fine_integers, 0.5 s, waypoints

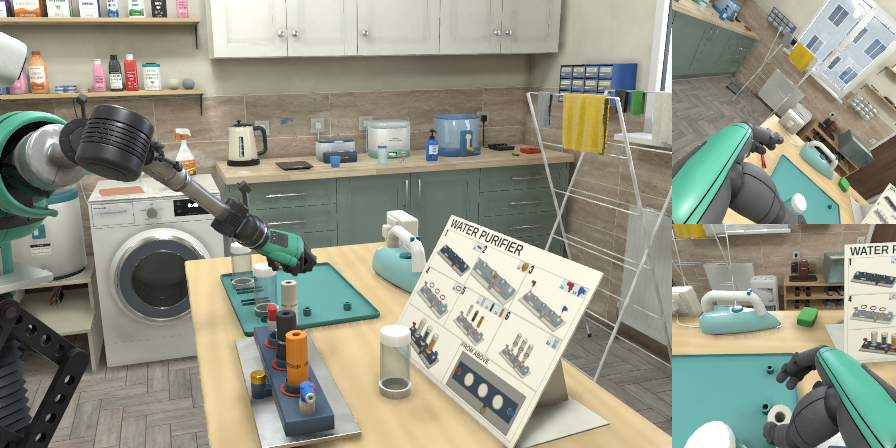R 429 -464 144, 49 36 -79, 59 -80 0, 47, tips 15 16 125, 24 78 125, 6 78 125, -10 40 66, -22 39 59. L 495 95 366, 1 -96 -27, -100 -4 8, 96, tips 15 12 123, 21 -106 124, 4 -106 125, -13 -107 122, -28 -104 102. Base. Camera -580 -1316 570, 79 56 -24, 58 -82 -2
42890,-46447,14434,-26545,-8759,-9107,4708,1489,1558,12464,2418,7763,12544,617,7770,12509,-983,4040,6601,-2175,3914,5922,49467,9519,36570,14651,-13324,10220,9600,1506,1196,12310,2111,-10563,12425,398,-10617,12531,-1255,-10692,12153,-2811,-10437,10222,0,0,0

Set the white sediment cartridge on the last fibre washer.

42630,-46150,10201,-26543,-8751,-9113,4324,1489,1858,12464,2418,7463,12544,617,7570,12509,-985,4047,6612,-2163,3980,5847,49456,9516,36575,14650,-13324,10220,9600,1504,1195,12310,2112,-10562,12425,398,-10616,12531,-1257,-10692,12153,-2812,-10437,10222,1,1,-3
